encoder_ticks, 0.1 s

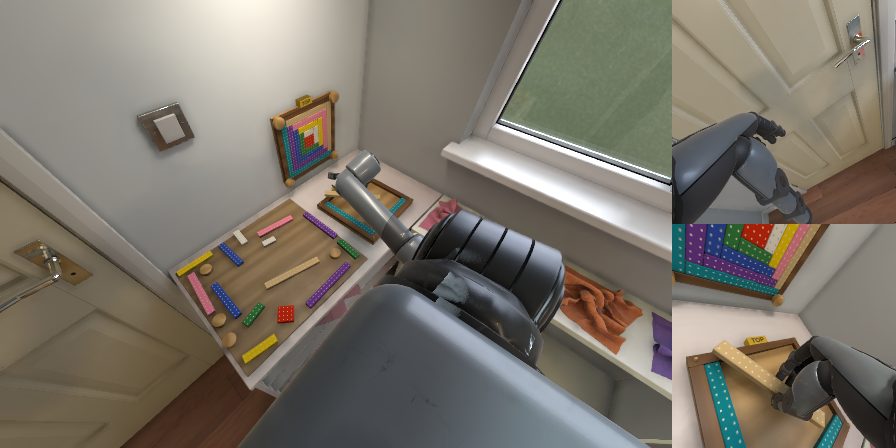R joints -5 28 16 93 4 -70 46, 455 -596 76, 0 2 -100, 54 -84 -1, 17, tips 17 30 124, 25 64 125, 6 64 125, -13 42 56. L joints 1 45 24 119 49 -90 5, 495 471 290, 0 0 -100, -100 0 0, 96, tips 17 13 122, 29 -106 123, 6 -107 125, -18 -107 121. Torso joints 744. Base. Head -50 51. Camera 99 -59 693, 40 -49 -78, -77 -64 0
1994,2372,2234,3107,2089,1256,2575,17,17,30,124,25,64,125,6,64,125,-13,42,56,2055,2561,2316,3397,2610,1028,2109,96,17,13,122,29,-106,123,6,-107,125,-18,-107,121,744,0,0,2048,1476,2627

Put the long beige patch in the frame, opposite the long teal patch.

2028,2375,2259,3043,2039,1236,2646,2,19,42,120,25,57,124,6,59,123,-13,42,57,2055,2561,2316,3397,2610,1027,2109,96,17,13,122,29,-106,124,6,-107,125,-18,-107,121,744,0,0,2048,1477,2627
